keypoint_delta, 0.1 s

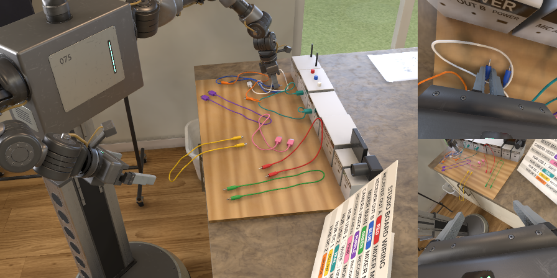R -212 671 763, 51 66 55, 74 0 -68, 110. L 224 1001 1634, 24 97 2, 8 0 -100, 11. Base. Camera 1028, -4 62 79, 100 6 0

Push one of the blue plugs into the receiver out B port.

R500500500 L510493500500501504501501495 B500500500
